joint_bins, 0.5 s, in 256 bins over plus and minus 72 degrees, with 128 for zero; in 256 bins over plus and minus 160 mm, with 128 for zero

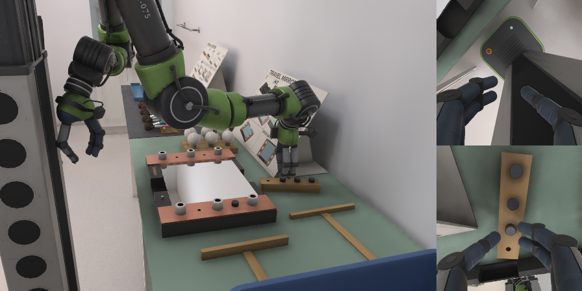R joints -16 14 75 37 -76 107, 540 -22 58, 0 -2 -100, -11 -99 2, 23, tips 0 -21 145, 12 20 147, -12 20 146. L joints -100 -32 134 23 -72 139, 7 2 151, 4 0 -100, -75 -66 -3, 33, tips 0 25 145, 12 -24 147, -12 -24 146. Torso joints 717. Base. Camera 90 -871 505, 27 89 -37, 96 -28 3

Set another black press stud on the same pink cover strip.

128 128 125 129 130 126 48 128 128 128 128 128 128 128 128 128 128 128 128 128 128 128 65 128 128 128 128 128 128 128 128 128 128 128 128 128
